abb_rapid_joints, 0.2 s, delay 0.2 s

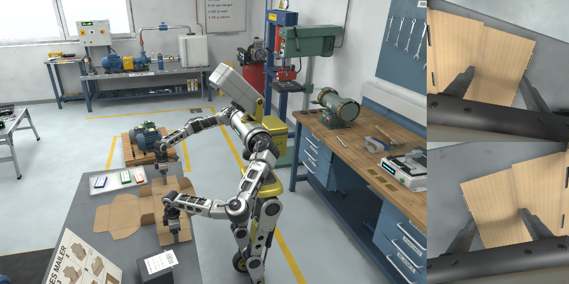R joints 56 41 -67 84 68 -85 38, 485 -228 20, 0 5 -100, -1 100 5, 81. L joints 54 43 -64 86 67 -86 39, 479 238 21, 0 -5 -100, -1 100 -5, 81. Torso joints 485. Base. Camera 517 1270 1007, -19 -87 -46, -97 23 -3
T_ROB_R: MoveAbsJ [56.1,41.2,-67.3,84.3,67.9,-84.7,37.7], vmax, fine, tool0;
T_ROB_R: g_MoveTo 80.9;
T_ROB_L: MoveAbsJ [53.9,42.8,-64.5,86.1,66.9,-85.7,38.5], vmax, fine, tool0;
T_ROB_L: g_MoveTo 81.0;
Set_torso [485.4];
Set_base [0.0,0.0,0.0];

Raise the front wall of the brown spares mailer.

T_ROB_R: MoveAbsJ [58.7,40.0,-67.8,86.7,66.6,-89.1,41.1], vmax, fine, tool0;
T_ROB_R: g_MoveTo 80.2;
T_ROB_L: MoveAbsJ [56.4,41.5,-65.1,88.5,65.6,-90.4,42.2], vmax, fine, tool0;
T_ROB_L: g_MoveTo 80.2;
